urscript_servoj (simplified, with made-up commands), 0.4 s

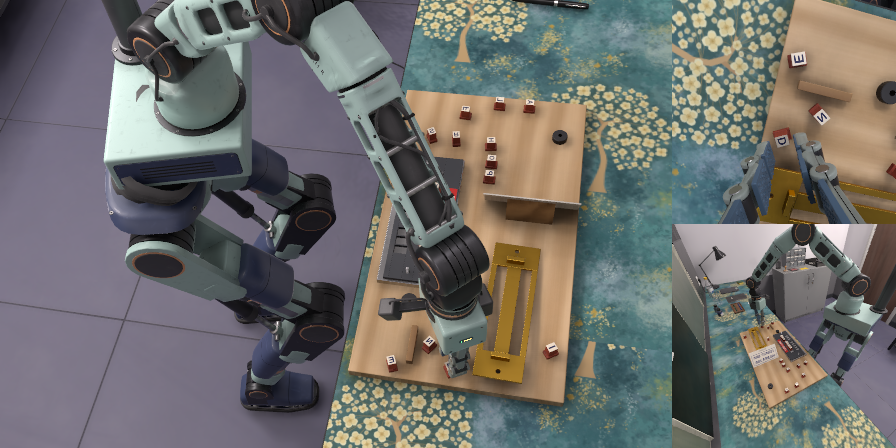R joints 40 47 -15 90 15 46 -76, 384 -423 70, 0 0 -100, -25 97 0, 24. Torso joints 324. Camera 319 -952 1270, -6 54 -84, 99 -5 -11
servoj([0.7001, 0.8142, -0.2562, 1.5660, 0.2692, 0.7971, -1.3218])
rq_move(210)
set_torso([0.324])

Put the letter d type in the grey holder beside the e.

servoj([0.7021, 0.8152, -0.2530, 1.5729, 0.2690, 0.7830, -1.3286])
